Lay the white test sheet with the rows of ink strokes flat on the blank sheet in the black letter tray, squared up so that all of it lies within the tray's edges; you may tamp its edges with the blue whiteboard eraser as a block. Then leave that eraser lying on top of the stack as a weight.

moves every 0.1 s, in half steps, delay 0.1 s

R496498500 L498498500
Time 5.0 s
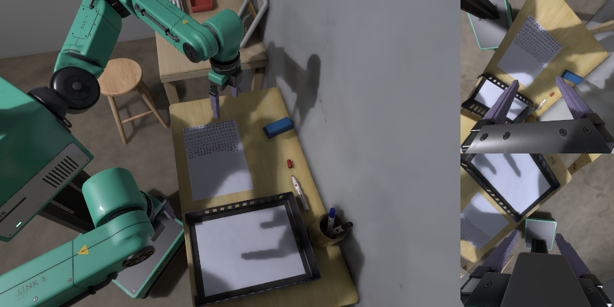C561 R459647279500600500445500416080e402583234 L495650369500600500554500584080e429590405

R498494500 L498494500
R498484500e502486502 L496484498e502486500
R496470498e500470500 L496468498e502468500
R496456498e500458500 L496454500e502458500
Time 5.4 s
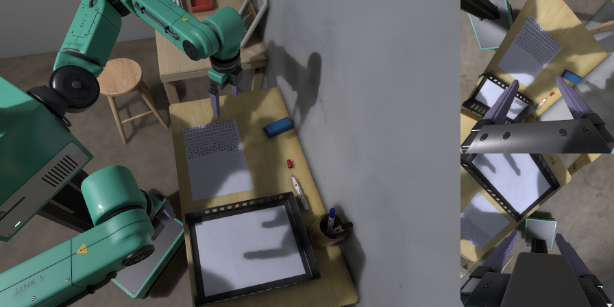C561 R459644279500600500445500416080e402580235 L495646368500600500555500584080e429587405

R496446498e500454502 L496446500e502458500
R496446500e500456502 L496446500e502458500
R498454500e502460502 L498454500e502460500
R498458500e502460502 L498458500e504460500
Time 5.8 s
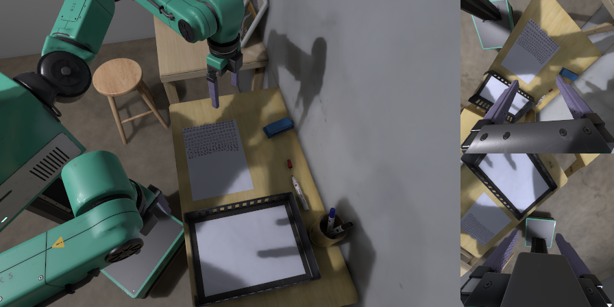C561 R459633279500600500445500416080e402570235 L495636369500600500555500584080e429578405

R498456500e502458502 L498456498e502460500
R496456500e502458500 L496456498e502458500
R496456498e502458500 L496454498e502456500
R496456498e502456500 L496454500e502456500
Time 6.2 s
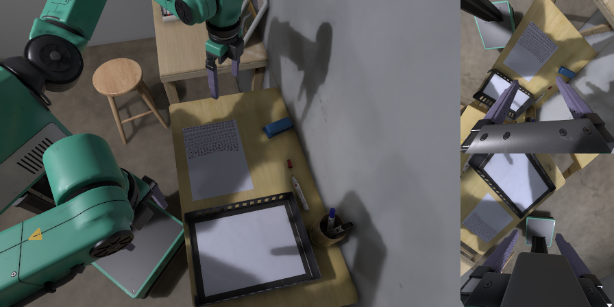C561 R459624279500600500445500416080e402561235 L495627368500600500555500584080e429569405

R498456498e502456502 L498456500e502456500
R498464500e502460500 L498464500e502456500
R498476500e502470500 L498476500e502466500
R496490500
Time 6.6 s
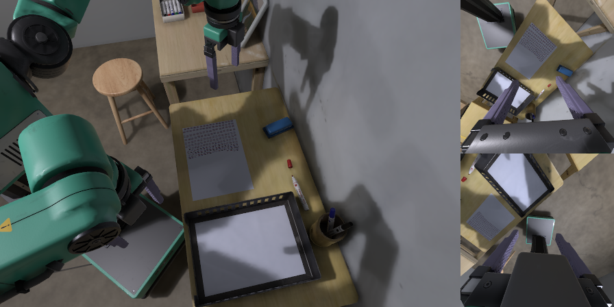C561 R459617279500600500445500416080e402553235 L495619369500600500555500584080e430560405

L496496498
hold
hold
hold
hold
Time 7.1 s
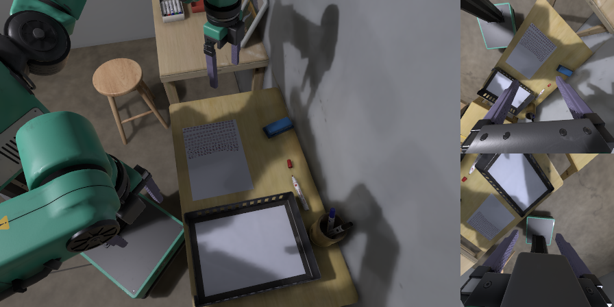C561 R459616279500600500445500416080e402552235 L495619368500600500555500584080e429559405

L500500496500504498500
L508506490502510498500
L517514480504518498500
L525522469506526498500
L533530459506534496500e552528487
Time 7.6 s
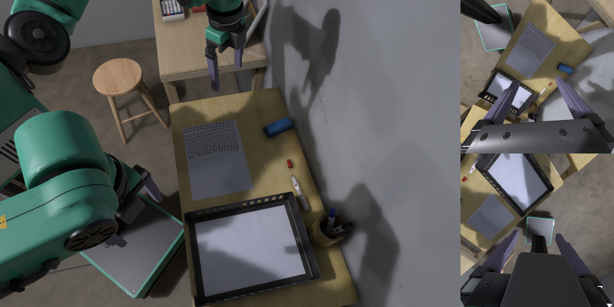C561 R459616279500600500445500416080e402552235 L498621366501600502562498578080e435563404

L537540449504542494500e558540482
L536552439502546494500e557552480
L534562431498548494500e555568478
L530572429496546492500e549582477
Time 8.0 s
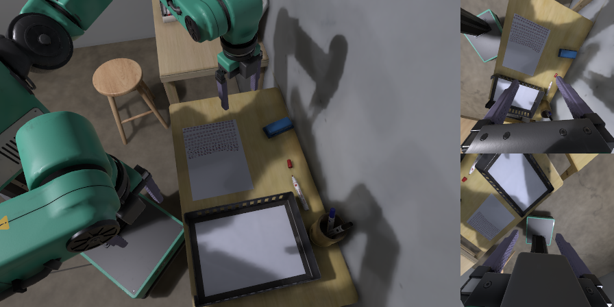C561 R459616279500600500445500416080e402552235 L506631354505600504583494555080e447574400

L522578429492544492500e537594473
L514586436490540494500e523608473
L507594448490534494500e503614476
L497600464490528494500e483612478
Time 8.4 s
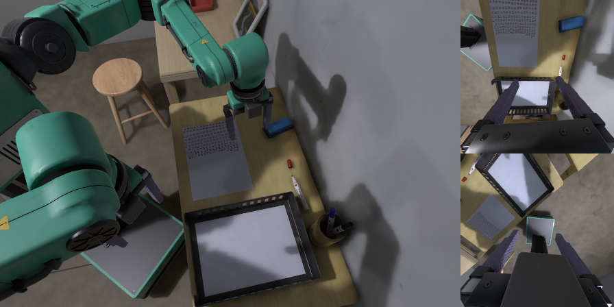C561 R459616279500600500445500416080e402552235 L511649340508600496596494528080e453595395

L486602484490520496500e465612479
L476604507494512498500e447606481
L465606529e433596482
L455602545502500502500e426582484
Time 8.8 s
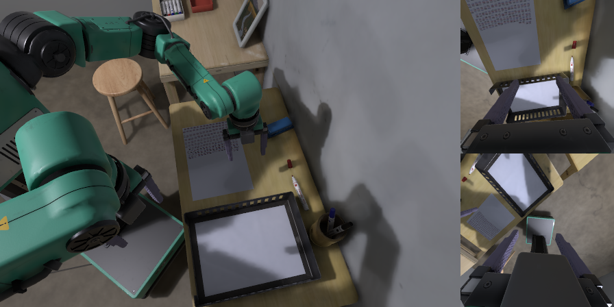C561 R459616279500600500445500416080e402552235 L508671339508599489599494516080e442617391

L448596559506496504500e424566486
L442586566510496506500e426552486
L438574568512496506500e430538488
L440560562512494508500e440528490
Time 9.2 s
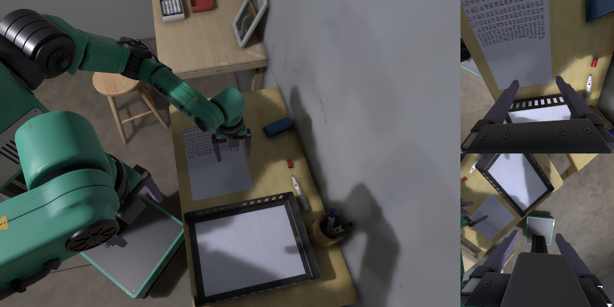C561 R459616279500600500445500416080e402552235 L497691351504600493598497518080e426629389

L449544551510494506500e454518491
L463530537508496504500e468512493
L477516523e484506494
L490504508502500502500
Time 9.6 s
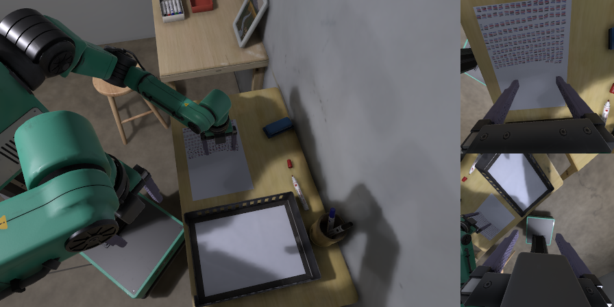C561 R459616279500600500445500416080e402552235 L487701361501600499598500521080e418632387

hold
L498498498
hold
hold
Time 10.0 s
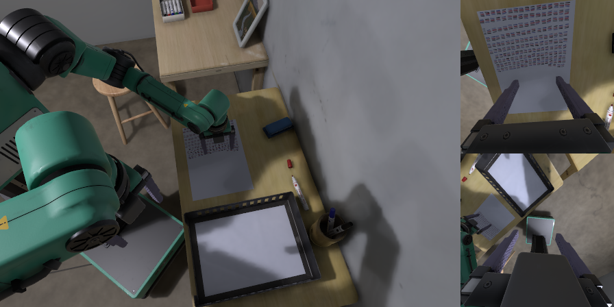C561 R459616279500600500445500416080e402552235 L487701362500600500598500521080e418632387

hold
L496496500
L496494498
L496496498
hold
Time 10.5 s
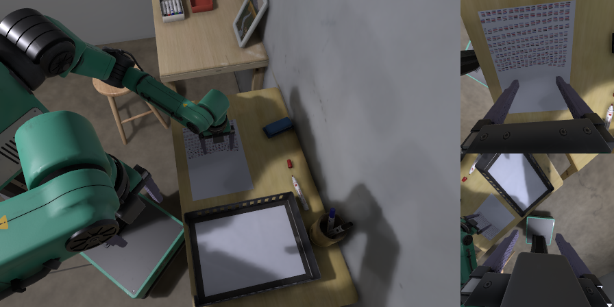C561 R459616279500600500445500416080e402552235 L487700362500600500598500521080e418631387

hold
L498502500500500500470
L496516502
L494534504
L494546504
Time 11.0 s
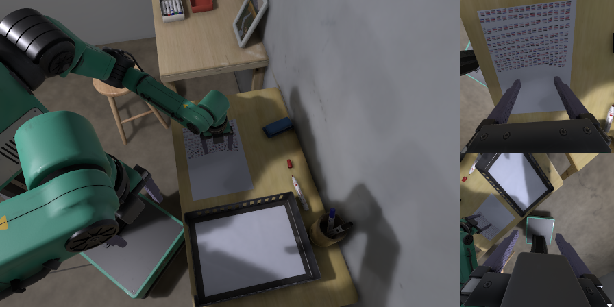C561 R459616279500600500445500416080e402552235 L486703362500600500598500521050e417632387

L496546504
L496538502
L498528500
L498514500
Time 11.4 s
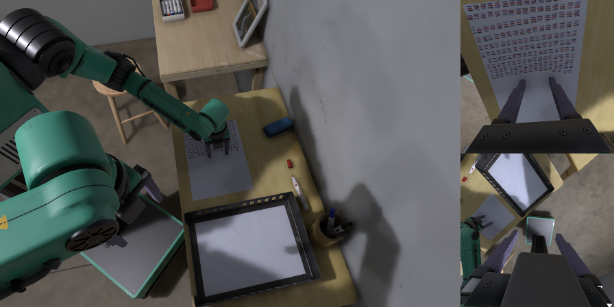C561 R459616279500600500445500416080e402552235 L486713363499600500598501521050e418633385

L498502500
hold
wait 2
L498500498
L498504498
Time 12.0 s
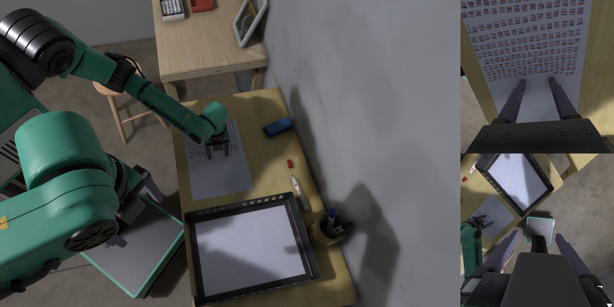C561 R459616279500600500445500416080e402552235 L486714363500600500598500521050e418633385

L498506500
L498508500
hold
L496506500
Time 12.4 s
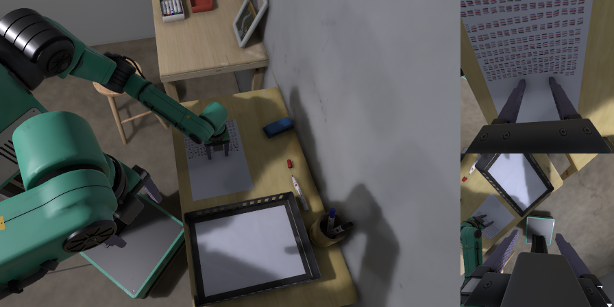C561 R459616279500600500445500416080e402552235 L486714363500600500598500521050e419633385

L482506497
L464506493
L442506490
L426506486
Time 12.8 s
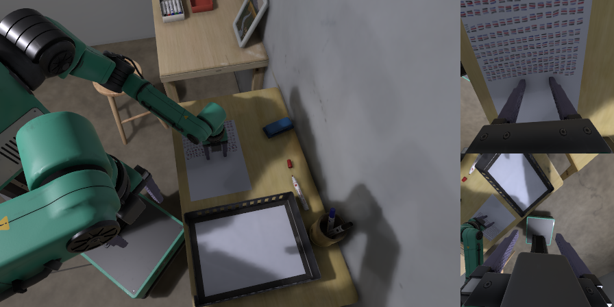C561 R460617279500600500445500416080e402552235 L482714362500600500598500521050e413633386

L420506484
L426506484
L440506488
L456506491
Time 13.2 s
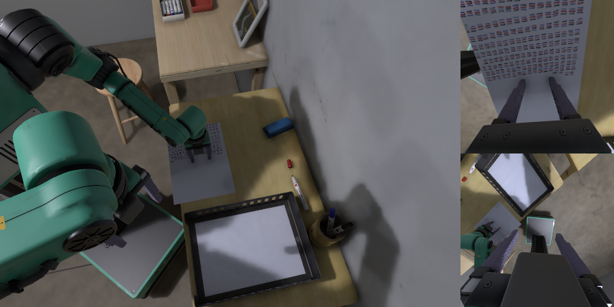C561 R459616279500600500445500416080e402552235 L468714359500600500598500521050e403631388

L474506495
hold
hold
hold
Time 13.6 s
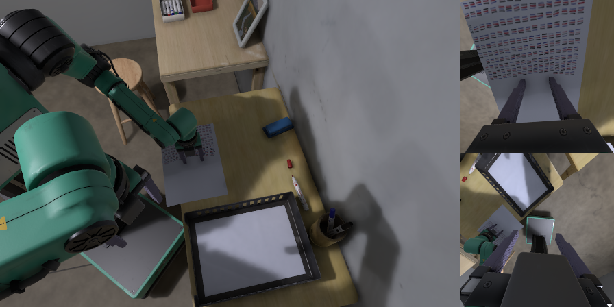C561 R459616279500600500445500416080e402552235 L464714358500600500598500521050e401630388

L498498500e508494510
Le521484525
L500500500e529474535
Le535470535
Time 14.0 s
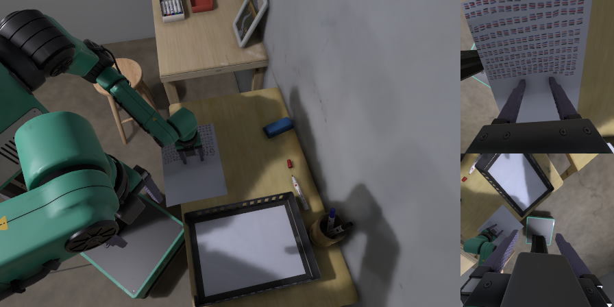C561 R459616279500600500445500416080e402552235 L464714358500600500598500521050e404627392

L496498500500500498500e533470533
L492492498502500494500e509476524
L486484496502500486500
L482470497505500478500
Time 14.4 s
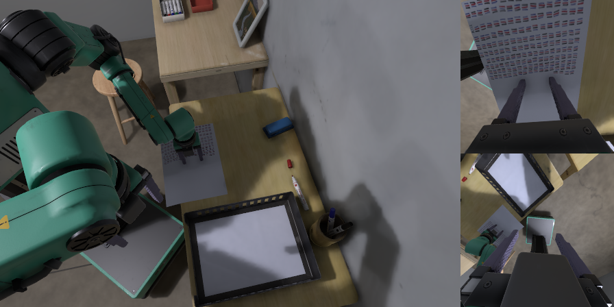C561 R460616279500600500445500416080e402552235 L463713358505600501598495521050e406622397

L476462497509498472500
L470470495513496468500
L466484493517494468500
L464492491519492469500
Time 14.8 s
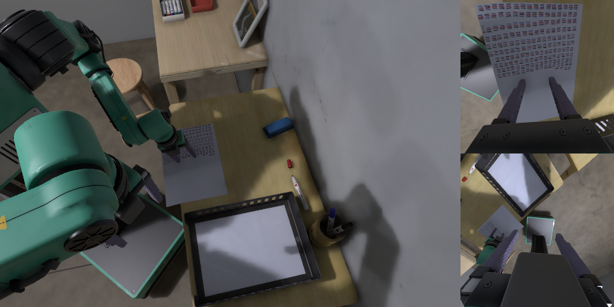C561 R459616279500600500445500416080e402552235 L457707357526596511594472522050e393620396

L464496491519492469500e451504473
L462496491519492469500e459504473
L460496491519492469500
L460494491521492469500
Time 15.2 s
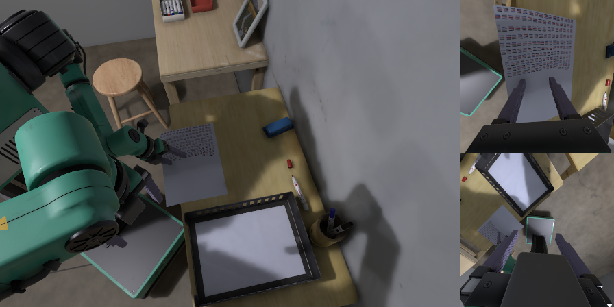C561 R459616279500600500445500416080e402552235 L449706355544586526584450522050e383621390

L460494491521492469500
L460494491519492469500
L460494491519492469500
L462494491519492469500
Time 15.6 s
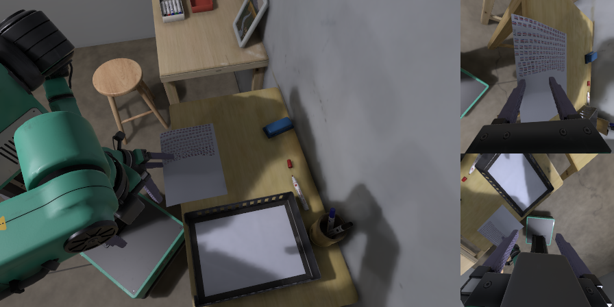C561 R459616279500600500445500416080e402552235 L441705353560569541569430518050e377624382

L462498493519494469500
L472518493515496474500
L482540495509498478500
L492546498506498484500
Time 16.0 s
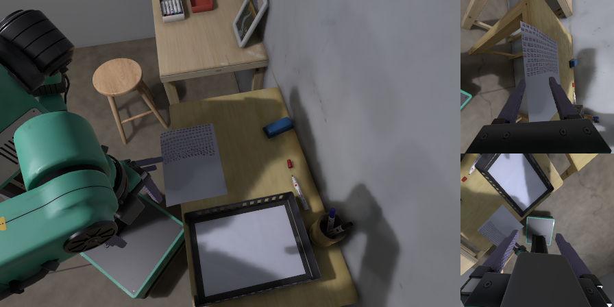C561 R459616279500600500445500416080e402552235 L435709351570551550553416511050e377630372

L496540502502498490500
L498524502500500496500
L498508502
hold
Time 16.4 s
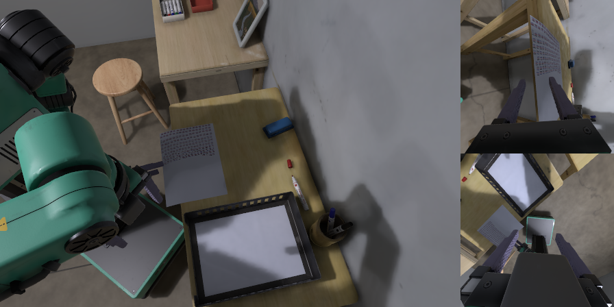C561 R459616279500600500445500416080e402552235 L435714351573547550548413510050e380633368

hold
R498498500
hold
L498500502
L500502502
hold
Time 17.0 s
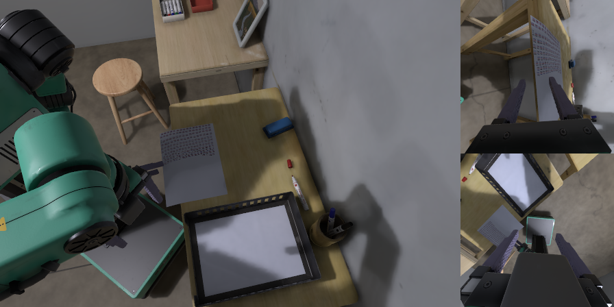C561 R459616279500600500445500416080e402552235 L435715352573547550549413510050e380633368

hold
hold
L518498505
L536498509
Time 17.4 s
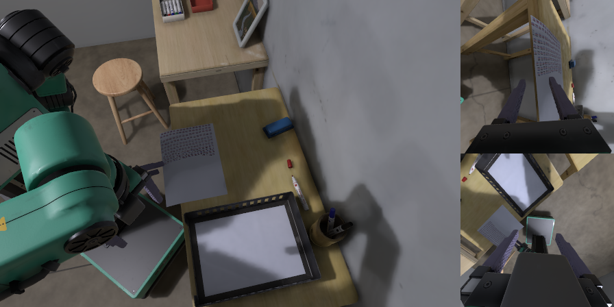C561 R459616279500600500445500416080e402552235 L436715352572547550549413511050e380633369

L544500511
L540498511500500500478
L524490505
L506482502500500500460
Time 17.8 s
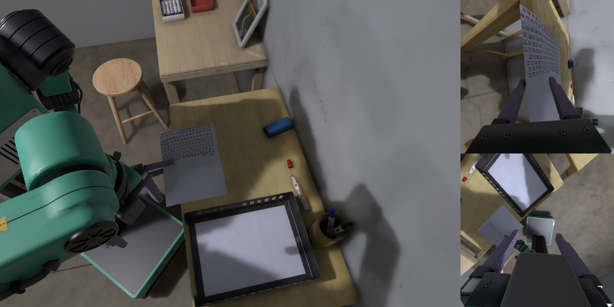C561 R459616279500600500445500416080e402552235 L444714354572547550549414511028e383634370

L498478502500500498481
L498476502500500498495
L498478500500500500492
L498482500
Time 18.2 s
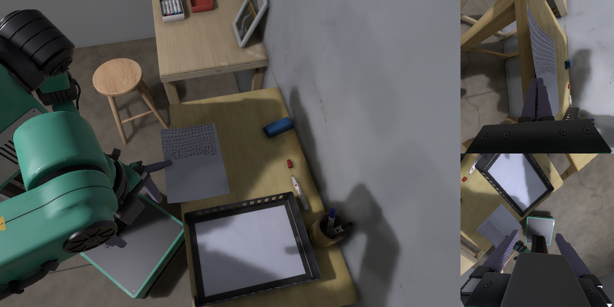C561 R459616279500600500445500416080e402552235 L444710354572547550549414511002e381632373

L498488500
hold
L498498500502500498500
hold
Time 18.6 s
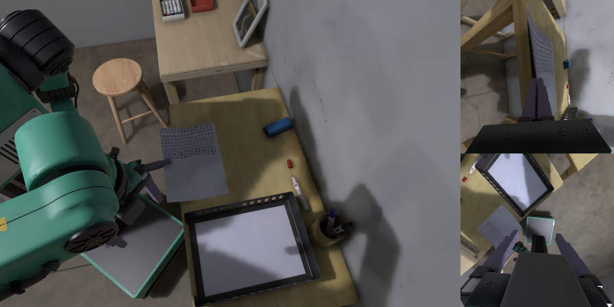C561 R459616279500600500445500416080e402552235 L444708354573547550549413510002e381632373

L498500500500500500500
hold
hold
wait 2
L512482502
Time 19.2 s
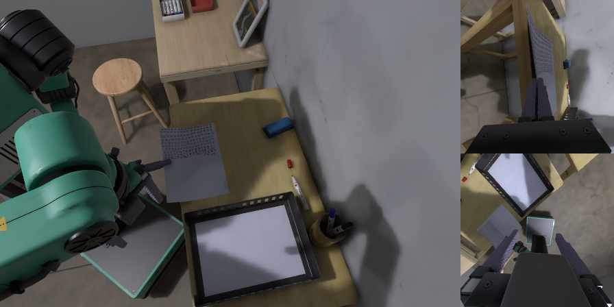C561 R459616279500600500445500416080e402552235 L444708354572547551549413510002e381632373

L528464501500500502500
L546446503
L558430506500500502500
L566420506500500502500
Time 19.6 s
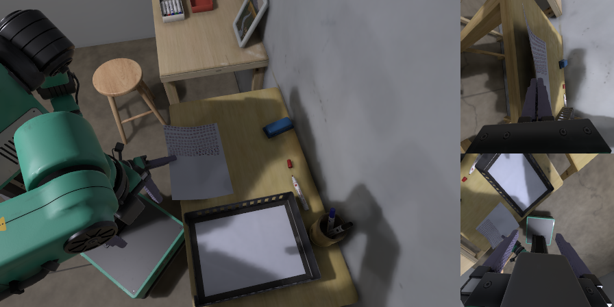C561 R459616279500600500445500416080e402552235 L453698355571549550551415511002e381630377

L570416506500500502500
L570416504500504506500
L572418504500508508500
L574420502500514512500
